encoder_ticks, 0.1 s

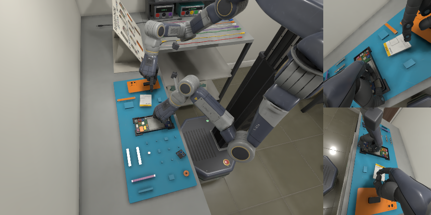R joints 57 43 -75 107 57 -89 -25, 415 -157 875, -10 -17 -98, 48 86 -19, 0, tips 33 78 94, 29 110 121, 5 40 64, -10 37 59, -22 38 55. L joints 28 23 -76 106 3 -94 53, 394 33 812, -20 -3 -98, -98 -3 20, 11, tips 17 -27 107, 17 -64 108, 6 -44 68, -10 -41 61, -21 -40 55. Torso joints 576. Base. Camera 553 447 1518, -18 -55 -82, -97 24 5
2700,2535,1198,3264,2693,1033,1765,0,33,78,94,29,110,121,5,40,64,-10,37,59,-22,38,55,2369,2307,1188,3251,2082,976,2646,11,17,-27,107,17,-64,108,6,-44,68,-10,-41,61,-21,-40,55,576,0,0,2048

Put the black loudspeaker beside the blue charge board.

2699,2535,1198,3264,2694,1033,1765,0,33,78,95,28,110,122,5,40,64,-10,37,59,-22,37,55,2369,2307,1188,3251,2082,976,2646,14,17,-25,107,17,-67,108,6,-44,69,-10,-41,62,-21,-40,56,576,0,0,2048
